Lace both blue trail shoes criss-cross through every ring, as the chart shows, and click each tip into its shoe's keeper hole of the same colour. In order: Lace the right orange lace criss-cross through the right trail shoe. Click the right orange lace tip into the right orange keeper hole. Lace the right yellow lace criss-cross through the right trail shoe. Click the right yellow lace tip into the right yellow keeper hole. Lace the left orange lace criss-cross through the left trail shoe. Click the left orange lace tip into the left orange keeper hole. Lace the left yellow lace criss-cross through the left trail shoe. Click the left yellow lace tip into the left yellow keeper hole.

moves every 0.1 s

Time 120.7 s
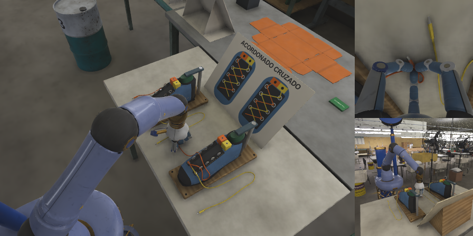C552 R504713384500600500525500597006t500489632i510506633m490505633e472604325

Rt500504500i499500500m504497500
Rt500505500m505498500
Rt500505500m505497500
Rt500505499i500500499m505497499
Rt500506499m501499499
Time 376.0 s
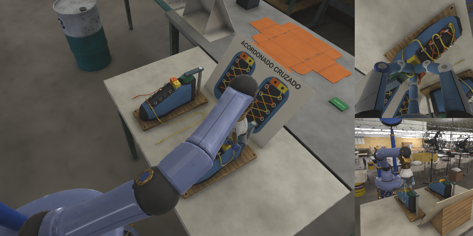C552 R547670360500600500417500556000t500492632i507505632m493503632e495618298

R500507500
R500507500
R500508500
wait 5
R500504500
R500500501
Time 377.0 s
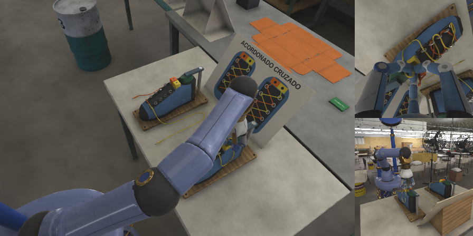C552 R547671360500600500417500556000t500492632i506505632m493503632e495618298

R500498501
R500497500
R500497500
hold
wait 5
R500496500
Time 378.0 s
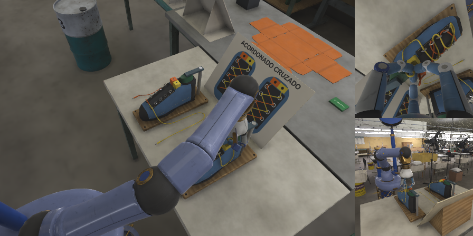C552 R547670360500600500417500556000t500492632i506505632m493503632e495618298

hold
R499496500
hold
hold
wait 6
R499496500
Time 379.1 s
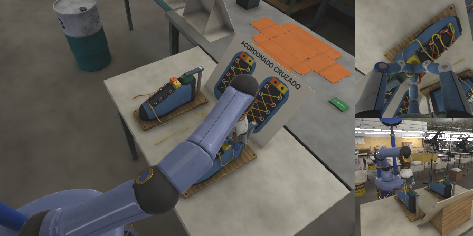C552 R547670360500600500417500556000t500492632i506505632m493503632e495618298

hold
hold
hold
hold
R500498500
hold
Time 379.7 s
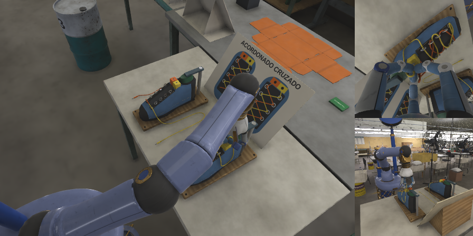C552 R547669360500600500417500556000t500492632i507505632m493503632e495617298

R500496500
R500495500
hold
hold
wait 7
R500501500
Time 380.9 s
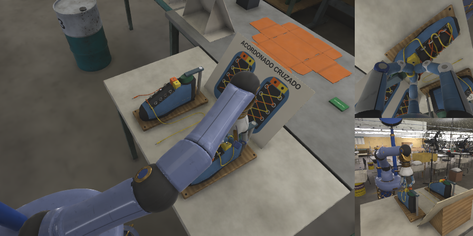C552 R547667360500600500417500556000t500492632i507505632m493503632e494617299

hold
hold
hold
R500501500
R500502500
R500503500
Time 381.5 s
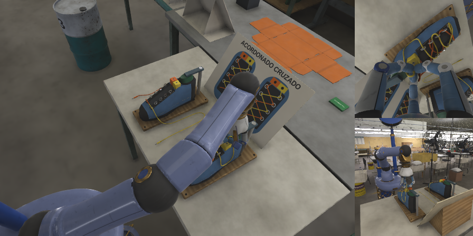C552 R547668360500600500417500556000t500492632i507505632m493503632e495617299

R500504500
R500505500
R500505500
R500506500
R500507500
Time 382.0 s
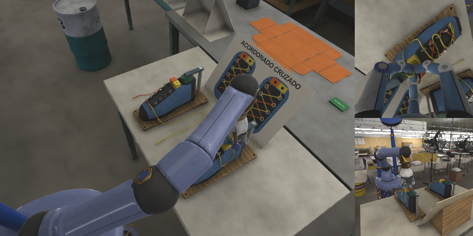C552 R547670360500600500417500556000t500492632i507505632m493503632e495618298

R500508500
R500508500
R500507500
R500508500
R500508501
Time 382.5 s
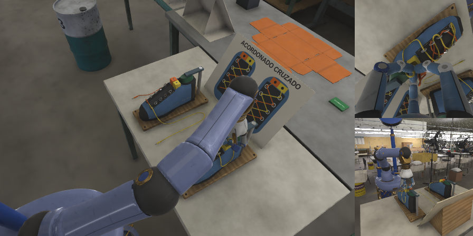C552 R547671360500600500417500556001t500492632i507505631m492503631e495618298

hold
hold
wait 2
R500504500
R500501500
R500498501
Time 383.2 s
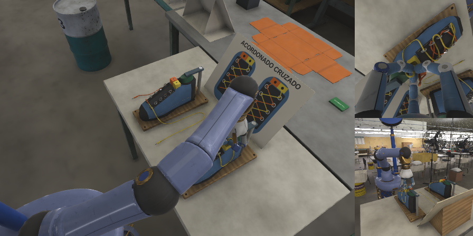C552 R547671360500600500417500556000t500492632i506505632m493503632e495618298

R500497501
R500497501
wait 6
R500498500
R500499500t500511492i486491488m515492488
Rt500504497i495497496m505497496
Rt500499500i501500500m499500500
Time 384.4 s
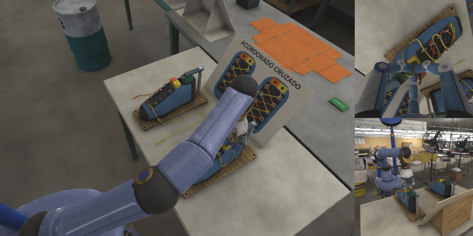C552 R547670360500600500417500556001t500492632i507505632m492503632e495618298

Rt500498500i501501500m499501500
Rt500498500i502501500m499501500
Rt500498500m498501500
Rt500495500i505502500m496503500
Rm496503500
hold
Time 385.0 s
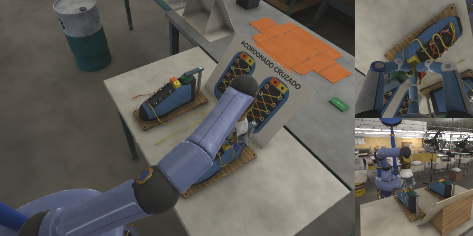C552 R547670360500600500417500556012t500486633i512508632m488506632e495618298

hold
R500498500i501500500
R500492500m500501500
R500485500e499499503
R500479500e498498506
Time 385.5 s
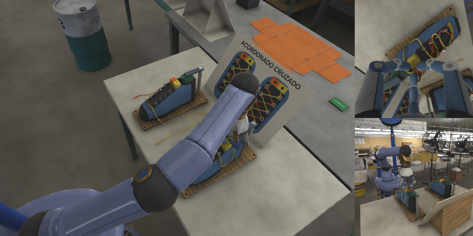C552 R547667360500600500417500556015t500485633i513508633m487508633e494617299

R498475500500502500500e495495508
R491471504500507499500e492490509
R483470508500515499500e490486507
R471477513500525500500
R460486518500533500500
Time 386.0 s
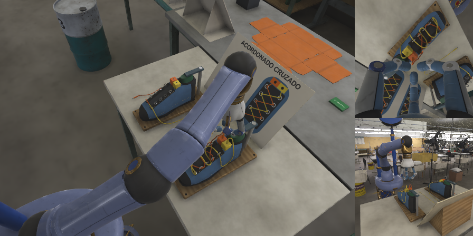C552 R540654363501600500430500572015t500485633i513508633m487508633e490611302

R455492520500537500500
R454492520500539501500
R455492520500539501500
R455492520500538501500e482483505
R455492520501537501500e482484506
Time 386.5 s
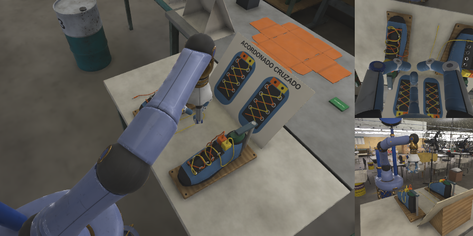C552 R516649374501600499492501600015t500485633i513508633m487508633e480600302

R458493519501535501500e481486507
R466494516501529500500e483489507
R476495511500521500500e488492505
R488497505500511501500
hold
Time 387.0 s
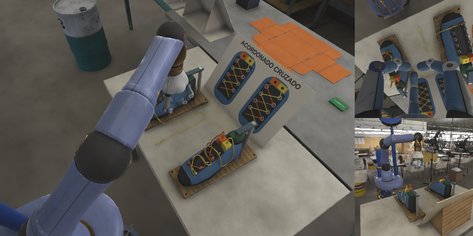C552 R501646380500600499536501593015t500485633i514508633m487508633e473595305

hold
hold
hold
B500504500
B500510500
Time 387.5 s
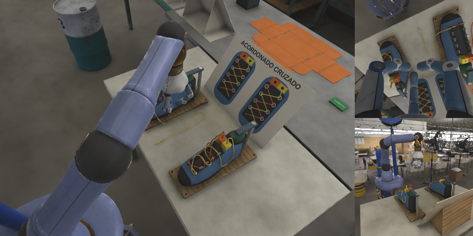C552 R501646381500600500536501593015t500485633i513508633m487508633e472595306

B500518500
B500524500
B499531500
B499538500
B500543500
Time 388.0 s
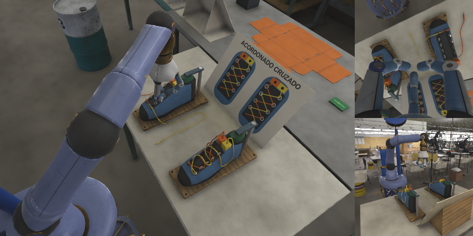C552 R492646395500600500536501593015t500485633i513508633m487508633e465595318

B500547500
B499551500
B499554500
B499555501
B500556501
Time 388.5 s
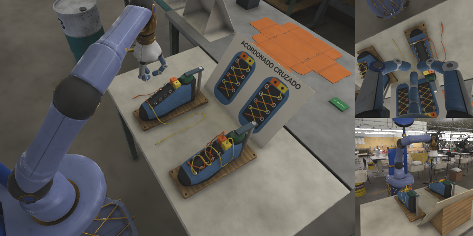C552 R478647418500600499535501593015t500485633i513508633m487508633e452595340

B500556500
B499554500
B499550500
B499547500
B500543500
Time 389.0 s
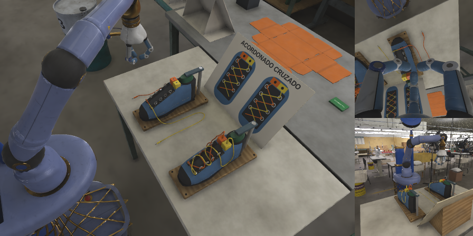C552 R465647441500600499536501593015t500485633i514508633m487508633e438595364

B500537500
B500530500
B499524500
B500517500
B500509500
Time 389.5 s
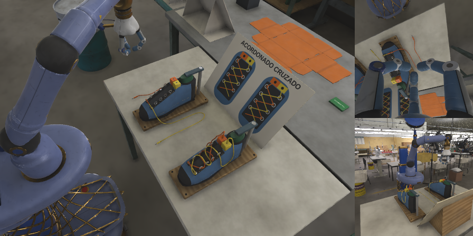C552 R458647452500600499536501593015t500485633i514508633m487508633e430595376

hold
hold
hold
hold
R500513499
